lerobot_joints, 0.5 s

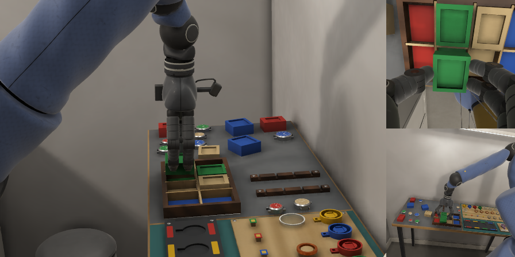R joints 140 24 -128 125 -49 29 -47, 594 -58 74, -1 6 -100, -58 -82 -5, 48, tips 0 -36 176, 15 35 178, -15 35 178. Torso joints 415. Base. Camera -156 -1076 550, 58 75 -32, 78 -62 -5
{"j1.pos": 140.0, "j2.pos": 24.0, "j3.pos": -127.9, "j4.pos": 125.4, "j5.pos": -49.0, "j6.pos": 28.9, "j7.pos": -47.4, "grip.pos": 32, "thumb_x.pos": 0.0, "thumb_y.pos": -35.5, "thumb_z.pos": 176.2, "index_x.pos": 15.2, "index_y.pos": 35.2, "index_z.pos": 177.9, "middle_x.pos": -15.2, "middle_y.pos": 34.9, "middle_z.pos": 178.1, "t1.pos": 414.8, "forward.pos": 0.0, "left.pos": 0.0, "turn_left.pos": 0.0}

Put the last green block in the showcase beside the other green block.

{"j1.pos": 137.9, "j2.pos": 23.9, "j3.pos": -126.9, "j4.pos": 125.2, "j5.pos": -50.6, "j6.pos": 27.7, "j7.pos": -48.1, "grip.pos": 22, "thumb_x.pos": 0.0, "thumb_y.pos": -24.1, "thumb_z.pos": 173.6, "index_x.pos": 15.2, "index_y.pos": 26.2, "index_z.pos": 176.0, "middle_x.pos": -15.2, "middle_y.pos": 24.9, "middle_z.pos": 176.0, "t1.pos": 415.4, "forward.pos": 0.1, "left.pos": 0.0, "turn_left.pos": 0.0}
